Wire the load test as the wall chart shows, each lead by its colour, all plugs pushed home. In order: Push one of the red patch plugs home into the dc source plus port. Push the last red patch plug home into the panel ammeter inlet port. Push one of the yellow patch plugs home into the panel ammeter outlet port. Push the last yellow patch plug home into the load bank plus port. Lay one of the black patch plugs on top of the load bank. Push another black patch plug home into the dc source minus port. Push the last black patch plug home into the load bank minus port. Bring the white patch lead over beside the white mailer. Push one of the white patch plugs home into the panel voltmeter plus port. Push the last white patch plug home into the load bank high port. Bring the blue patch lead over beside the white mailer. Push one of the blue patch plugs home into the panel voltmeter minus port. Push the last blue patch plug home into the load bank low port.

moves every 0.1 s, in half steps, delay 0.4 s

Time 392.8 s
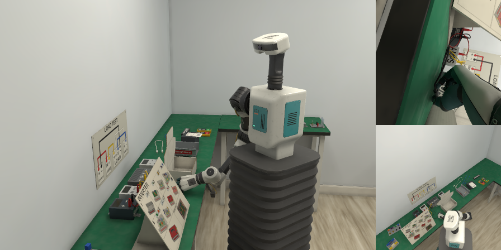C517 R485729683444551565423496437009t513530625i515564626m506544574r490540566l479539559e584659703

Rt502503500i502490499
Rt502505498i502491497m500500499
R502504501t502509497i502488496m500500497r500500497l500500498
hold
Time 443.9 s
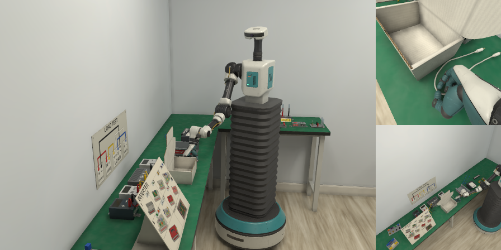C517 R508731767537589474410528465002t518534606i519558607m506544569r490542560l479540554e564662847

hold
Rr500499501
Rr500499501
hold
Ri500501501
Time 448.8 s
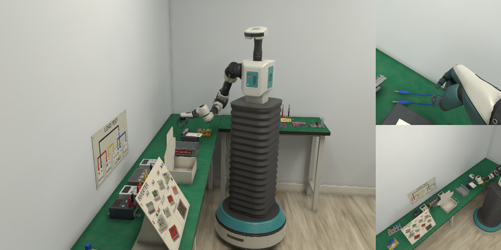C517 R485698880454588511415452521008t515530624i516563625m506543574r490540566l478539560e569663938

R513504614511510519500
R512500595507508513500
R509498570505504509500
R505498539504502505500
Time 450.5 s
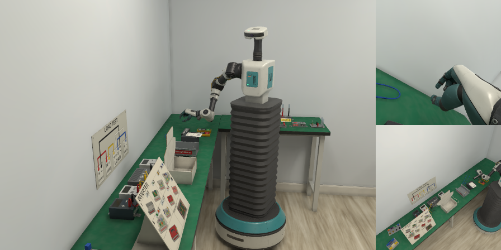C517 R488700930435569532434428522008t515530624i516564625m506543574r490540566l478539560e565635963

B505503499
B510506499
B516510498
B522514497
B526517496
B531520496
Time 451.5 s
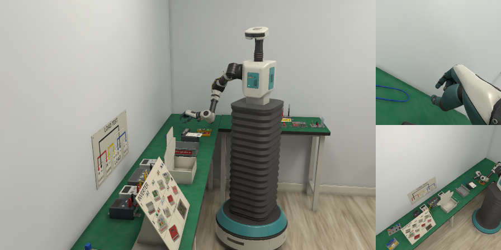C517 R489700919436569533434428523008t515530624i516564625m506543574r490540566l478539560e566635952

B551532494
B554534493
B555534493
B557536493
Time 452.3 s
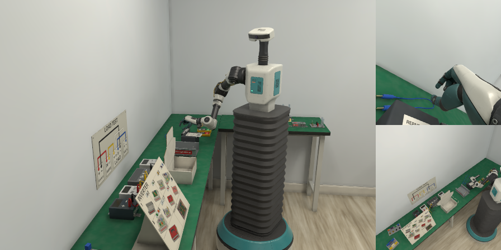C517 R489700874437569535435428525008t515530624i516564625m506543574r490540566l478539560e567635907

B558536493
B555535493
B554534493
B552533493
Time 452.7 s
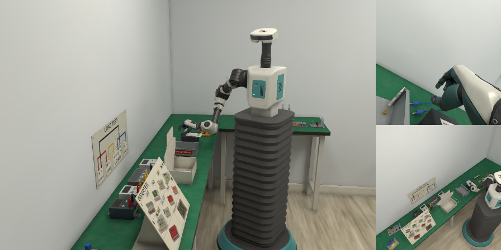C517 R488700847438569537436428527008t515530624i516564625m506543574r490540566l478539560e567635878

B549531493
B545529494
B542526495
B538524495
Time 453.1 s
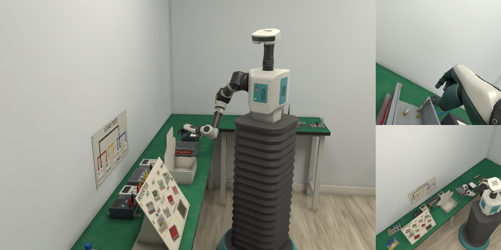C517 R486700822439569538436428528008t515530624i516564625m506543574r490540566l478539560e566635851

B534521495
B529518496
B524515497
B519513498
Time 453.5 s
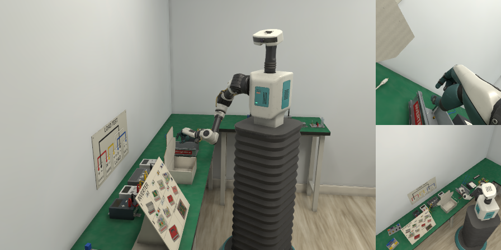C517 R485700801439569539437428529008t515530624i516564625m506543574r490540566l478539560e565635828

B513509498
B508505499
hold
hold
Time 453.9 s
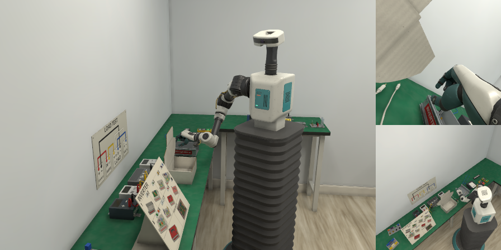C517 R483700788440569540437428530008t515530624i516564625m506543574r490540566l478539560e564635813

hold
hold
hold
hold
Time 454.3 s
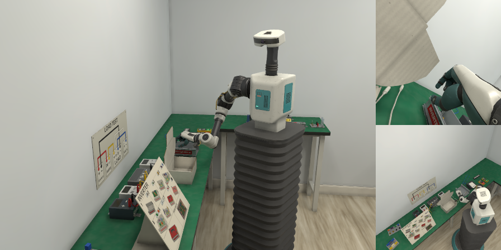C517 R483700785440569540437428530008t515530624i516564625m506543574r490540566l478539560e563635809

hold
hold
hold
R478506519507492498500
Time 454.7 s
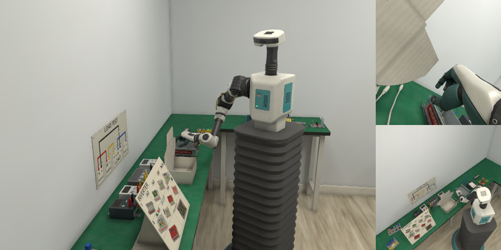C517 R483700786440569540437428530008t515530624i516564625m506543574r490540566l478539560e564635809

R454516537515484497500
R430520545519478495500
R420516539522472491500
R418510525524468488500
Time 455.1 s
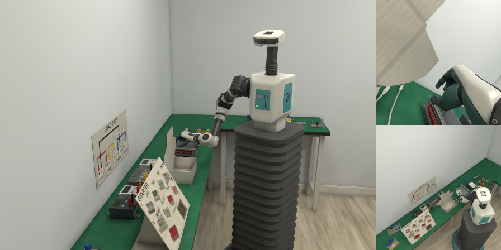C517 R483700786440569540437428530008t515530624i516564625m506543574r490540566l478539560e564635809

R421506515525466487500
R429504504525464487500
R442502496525462487500
R456504494528464486500
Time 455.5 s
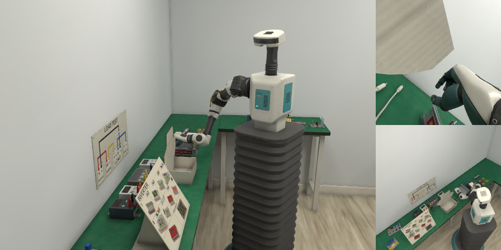C517 R468705795436567539430429508008t515530624i516564625m506543574r490540566l478539560e554630809

R466508492530464488500
R476510489530464490500
R480510487530464490500
R485512483529466492500
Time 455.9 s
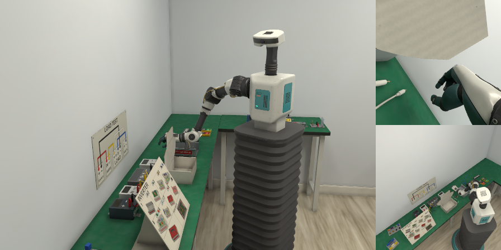C517 R454706795433566534426437477008t515530624i516564625m506543574r490540566l478539560e544625808

R487512480530468493500
R494514478532468494500
R497516475533466493500
R500518470532466494500
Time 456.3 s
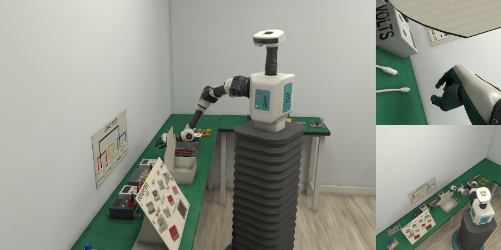C517 R449709794429564531432451446008t515530624i516564625m506543574r490540566l478539560e539622806

R502520464532466497500
R506520459532468497500
R509520456531468496500
R510518457527470498500
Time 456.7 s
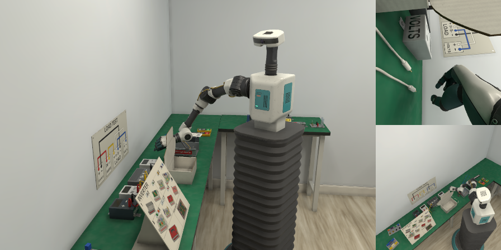C517 R447713789425560528446468422008t515530624i516564625m506543574r490540566l478539560e536623804

R510514465521476499500
R507506478513486500500
hold
hold
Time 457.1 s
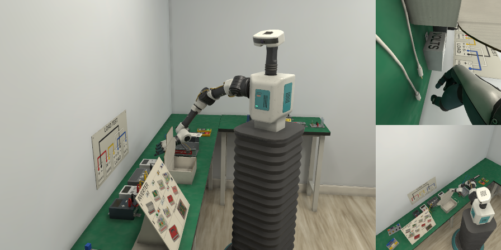C517 R448717783421556524462486408008t515530624i516564625m506543574r490540566l478539560e534625802

R502494497
hold
hold
R503508492501498498500
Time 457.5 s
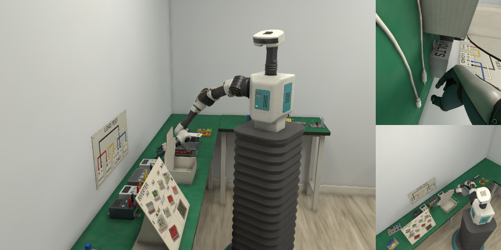C517 R449720778418554520473496404008t515530624i516564625m506543574r490540566l478539560e533626802

R505520486
R510522480498496499500
R514516478
R517512481
R519512482500498500500
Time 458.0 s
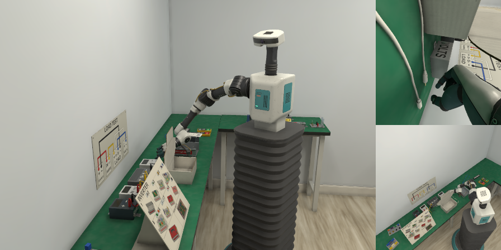C517 R449721778418554520474496403008t515530624i516564625m506543574r490540566l478539560e533626801

R519510485
R518510486
R516510489
R510508493
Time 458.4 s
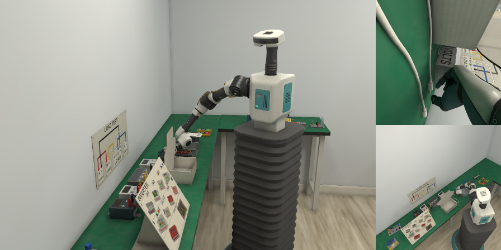C517 R452726774418555518476495403008t515530624i516564625m506543574r490540566l478539560e536631800

R506504495
hold
hold
Rt502500500
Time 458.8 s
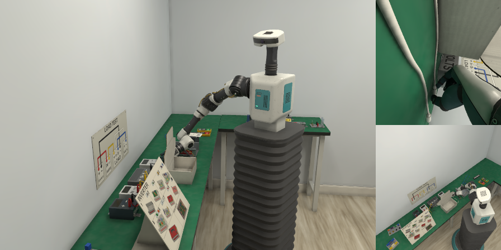C517 R455729772418554517476495403008t515530624i516564625m506543574r490540566l478539560e538634800

hold
Rt503500500
R501498498
hold
R501500498t504500500
Rt502505500i500495500
hold
Ri500494500
Rt502505500i501493500
R501500498t502505500i501492499
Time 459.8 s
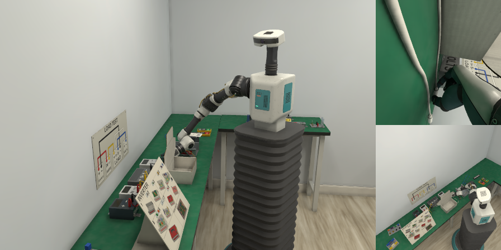C517 R455729772418554517477495403008t513530624i516564625m506543574r490540566l478539560e539635800

R501502498t502505500i502490499
Rt502503499i501493498
Rt502507497i502489496m500500498r500500498l501501498
R500500500t503508497i502489496m500500497r500500497
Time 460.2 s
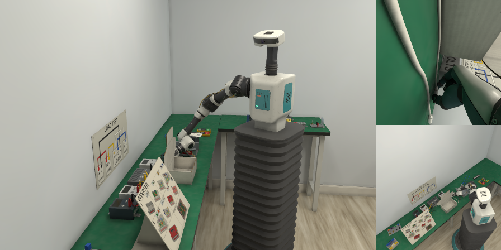C517 R455729772418554517477495403003t513534624i515561627m506543574r490540566l478539560e539635800

Ri502492497m500500497r500500497l501500497
Ri501493497m500500497r500500497l500500497
Ri501493497m500500497r500500497
Ri501493497m500500497r500500497l500500498
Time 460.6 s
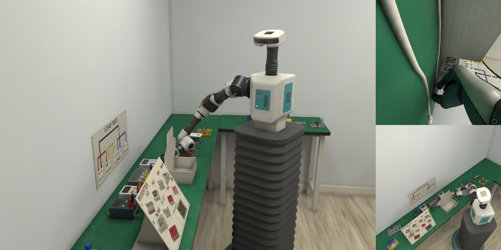C517 R455729771418554517477495403001t513534625i516557627m506543574r490540566l479539559e539636800

Ri501493497m500500497r500500497l501501498
hold
R501496498500500500500t503513496i501492496m500500497r500501498l500501498
R498492503t504518494i503486494m500501498
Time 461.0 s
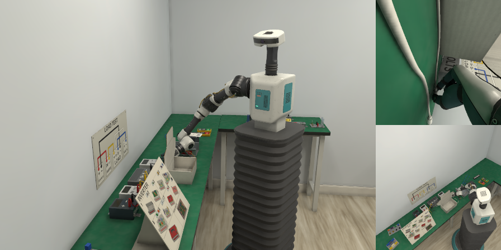C517 R455729771418554517477495403001t513534624i516556627m506543570r490540562l479540556e539636800

R494488508503500500500t504520493i503483492m500501498r500501498l500501498
R489482511t503516495i503485494m500501498
R487480510t502511497i501490497m500501498r500501498
R491484505t502509498i501492498
R496490499r499501499
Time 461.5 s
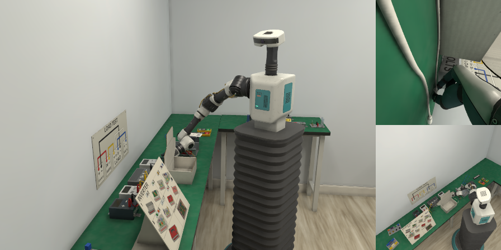C517 R455729772418555517477494403000t514535624i516556626m506544566r490541559l479541553e539635800

hold
hold
hold
hold
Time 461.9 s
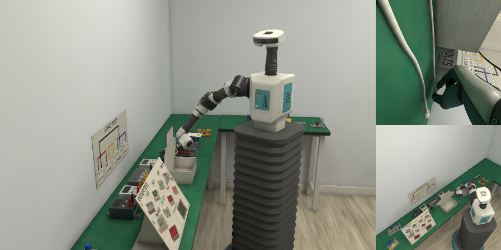C517 R453727774418555517477496403001t514535624i516557626m506545563r490542557l479542552e537632800

R502494497
hold
hold
hold
R490478513
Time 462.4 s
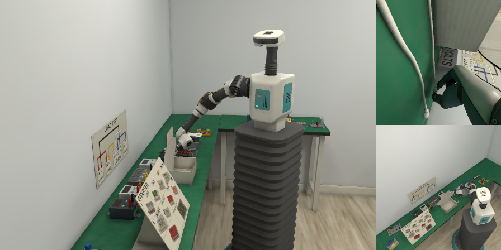C517 R452726774418554517477496403001t514535625i516557627m506545563r490542556l478542551e537632800

R475460529500502500500
R461448544502510501500
R454448550502522504500
R454450556505532506500t502510497i502490496
R458452561508540509500
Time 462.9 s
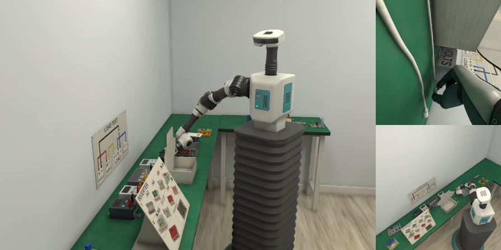C517 R452725775418554517477495403001t514535625i516557627m506545563r490542556l478542551e536631801

R467456566511542509500t502512496i502488496r500501500
R472462569513542510500t502514495i502487495
R478466571515542507500t501515495i502485495
R485470572515542504500t502516494i503483493l500500499
